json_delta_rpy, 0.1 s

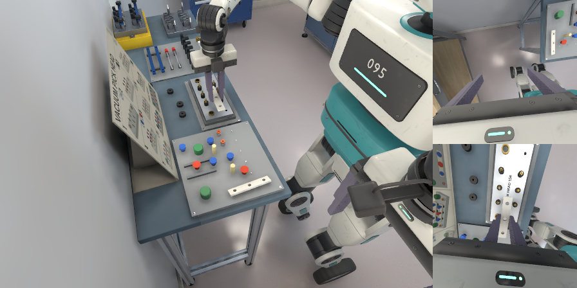R 393 -319 80, 0 1 -100, -100 0 0, 23. L 339 274 249, 0 0 -100, 0 -100 0, 128. Base. Camera 568 323 653, -16 -60 -78, -95 30 -4

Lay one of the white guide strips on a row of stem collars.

{"right": {"position": {"x": 7.1, "y": -21.1, "z": -0.8}, "grip": 0.12}}
